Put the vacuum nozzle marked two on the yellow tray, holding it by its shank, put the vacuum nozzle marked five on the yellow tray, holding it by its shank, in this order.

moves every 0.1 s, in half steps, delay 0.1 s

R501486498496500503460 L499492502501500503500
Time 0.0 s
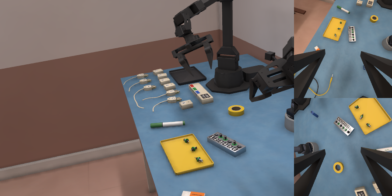C523 R533603521522586454408535520066 L555590426468580551590510542066

R503496490494494503460
R507514474490486506460
R513534452481472510467
R521556429475460516500
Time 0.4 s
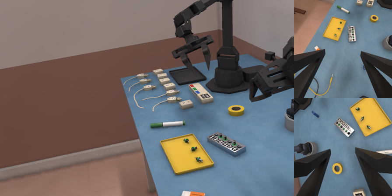C523 R533604520522585453407533515041 L555590426468580550590510542066

R524570411469450524500
R528580399466446529500
R528586392467446532500
R524592390468450533500
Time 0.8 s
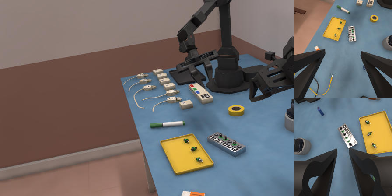C523 R536615507525580446403520484021 L555590426468580550590510542066

R522596402475460529500
R518596426483472523500
R513580448490484515500
R508562468
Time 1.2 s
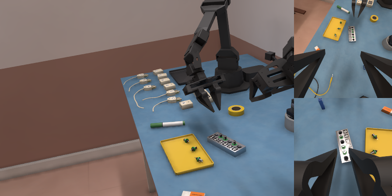C523 R539631493526578442408502461021 L555590426468580550590510542066

R505544482
R503530490
R501518494
R502508496
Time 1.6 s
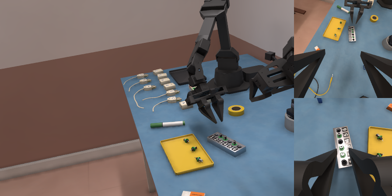C523 R540639490525577442409499459021 L555590426468580550590510542066

hold
hold
R504500497
R505510496501502498500
R507522492502506496500
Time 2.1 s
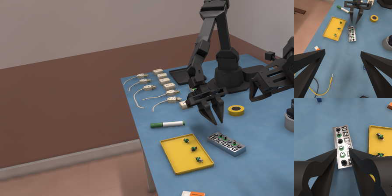C523 R540640490525577442409499459021 L555590426468580550590510542066

R508534490502508496500
R507542492502508496500
R506542494
R505536496
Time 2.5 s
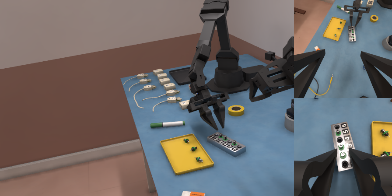C523 R540645489525578442407501462021 L555590426468580550590510542066

R504526497
R504518497
hold
hold
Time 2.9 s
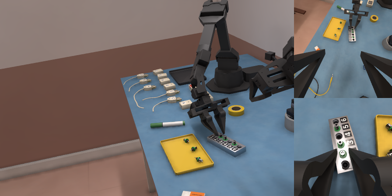C523 R540649489525578442407502463021 L555590426468580550590510542066

hold
R501498498500500500479
hold
hold
hold
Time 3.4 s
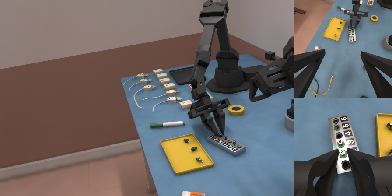C523 R541650489525578443407502463008 L555590426468580550590510542066

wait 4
R498464492494500503500
R495434488490498506500
R490412485489498508500
R482392483487494516500
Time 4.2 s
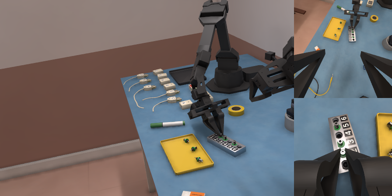C523 R541650490525579443407503463008 L555590426468580550590510542066

R464384478479480543500
R447390476473462574500
R432400474474444602500
R427412471481434617500
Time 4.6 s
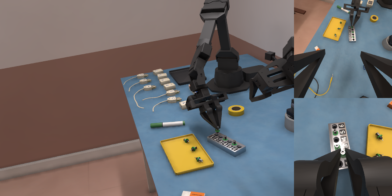C523 R537642489518580442412487455008 L555590426468580550590510542066

R424438472496430619500
R423462474511426618500
R420470474523424615500
R419480478537422612500
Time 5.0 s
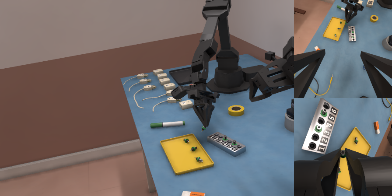C523 R526637486491582443456446429008 L555590426468580550590510542066

R418488480550422605500
R416488479559424601500
R418496480564430588500
R424504481560440574500
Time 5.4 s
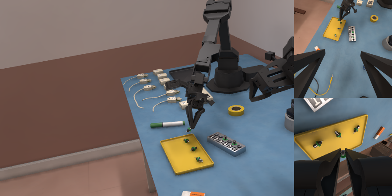C523 R512637484462582456528465410008 L555590426468580550590510542066

R440516481544460552500
R457522483525476530500
R476526489510490515500
R489524496504496505500
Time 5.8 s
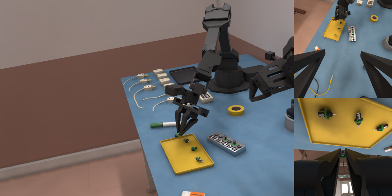C523 R503642483450580467553498415008 L555590426468580550590510542066

R492512498
R496502500499500502500
hold
hold
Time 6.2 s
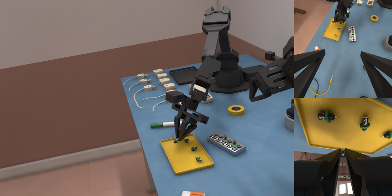C523 R503645483449580468553500415008 L555590426468580550590510542066

R496504498
R498514499
R498524499
R498528499
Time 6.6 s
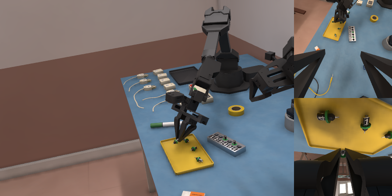C523 R503647483449580468553500415008 L555590426468580550590510542066

R498524499
R499520497
R499512497
R499506497499498502514
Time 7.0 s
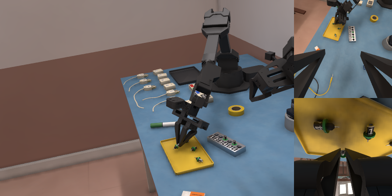C523 R503651483449580468553500415008 L555590426468580550590510542066

hold
hold
hold
hold
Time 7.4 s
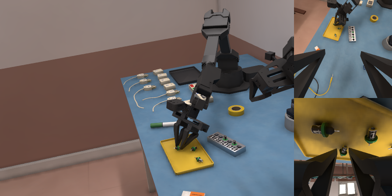C523 R503652483449580468554501416022 L555590426468580550590510542066

hold
R511452497495500502500
R523414495487504499500
R547386489464518482500
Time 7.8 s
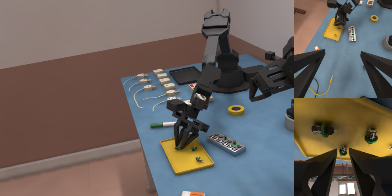C523 R503653483449580468554501416022 L555590426468580550590510542066

R565366481437538461500
R578374479418556437500
R581394481415566419500
R585410483422572405500
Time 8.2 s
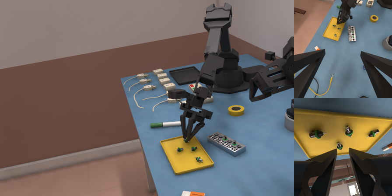C523 R513642482460581457530467410022 L555590426468580550590510542066

R584418485433576394500
R585424483446576386500
R589430480458576381500
R590452481475574375500
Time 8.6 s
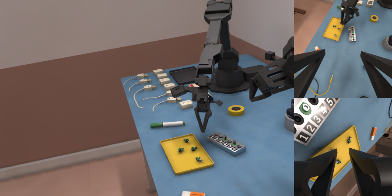C523 R527638479486581443466442426022 L555590426468580550590510542066

R591474479492572374500
R589486478505564384500
R584500476512554399500
R567522482513534432500
